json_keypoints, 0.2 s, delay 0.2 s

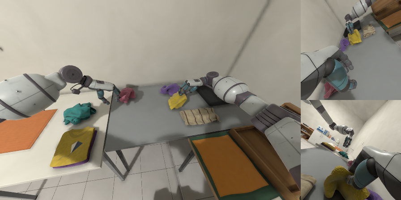R 787 -368 916, 3 60 -80, 4 80 60, 3, tips 22 40 153, 30 63 155, 7 64 156. L 729 147 975, 3 -8 -100, -33 94 -9, 36, tips 21 -30 153, 30 -86 155, 6 -86 155. Base. Head -10 42. Camera 213 -14 1414, 73 -13 -67, -17 -98 0
{"right": {"points": [783.0, -439.7, 1011.8, 786.3, -377.1, 908.8, 787.2, -359.0, 922.4], "thumb": [22.3, 40.2, 153.2], "index": [29.7, 63.0, 155.0], "middle": [7.0, 63.6, 155.6]}, "left": {"points": [725.2, 156.7, 1095.0, 720.1, 172.7, 973.0, 738.5, 120.6, 978.0], "thumb": [21.2, -30.0, 153.1], "index": [30.1, -86.0, 154.7], "middle": [6.0, -85.9, 154.5]}, "base": [0.0, 0.0, 0.000], "head": [-0.175, 0.734]}

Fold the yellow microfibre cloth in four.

{"right": {"points": [780.7, -464.5, 995.5, 784.9, -400.1, 893.9, 786.0, -384.2, 905.9], "thumb": [25.5, 77.6, 138.2], "index": [28.3, 38.1, 142.5], "middle": [6.6, 50.4, 147.7]}, "left": {"points": [725.3, 156.6, 1095.2, 720.3, 172.5, 973.2, 738.7, 120.4, 978.2], "thumb": [21.1, -30.2, 153.1], "index": [30.0, -86.2, 154.9], "middle": [6.0, -86.4, 154.7]}, "base": [-0.1, 0.0, 0.000], "head": [-0.176, 0.735]}
